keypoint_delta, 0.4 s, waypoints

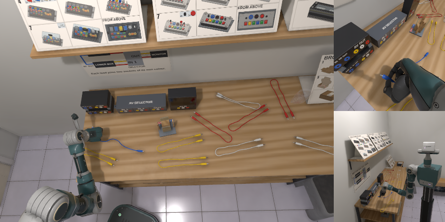R -534 1180 430, -44 85 28, 89 37 29, 0, tips 19 35 106, 19 55 108, 7 45 63, -10 43 56, -22 42 51. Base. Camera 1276, -9 91 42, 100 10 0

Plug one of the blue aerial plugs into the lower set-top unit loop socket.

R463544526505502507514507497t500506497i501494496m500500501r500500500l501500501 B500500500
